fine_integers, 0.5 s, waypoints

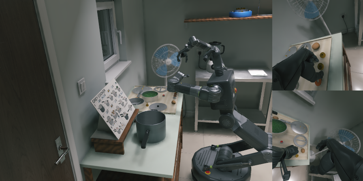R 460 -262 332, 0 0 -100, 98 -21 0, 63, tips 15 7 124, 24 86 125, 7 86 125, -10 41 65, -21 39 59. L 508 -191 33, 0 0 -100, -79 62 0, 23, tips 15 -21 124, 15 -73 125, 6 -43 75, -10 -40 66, -22 -39 60. Base. Camera -188 1783 911, 47 -80 -38, -87 -48 -7
45998,-26183,33191,-24392,-19785,66,6331,1465,749,12405,2356,8571,12530,651,8588,12522,-966,4068,6545,-2112,3890,5934,50811,-19131,3330,13702,-28251,-13,2281,1516,-2051,12413,1544,-7329,12515,607,-4334,7456,-991,-4010,6603,-2153,-3912,5961,0,0,0

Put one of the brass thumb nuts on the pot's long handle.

45998,-26183,33191,-24391,-19785,68,6324,1473,771,12403,2351,8584,12527,646,8626,12521,-969,4069,6531,-2089,3892,5936,50851,-19154,2606,13699,-28253,-10,2269,1529,-2036,12412,1536,-7333,12512,602,-4386,7442,-994,-4013,6598,-2103,-3913,5894,13,-6,2
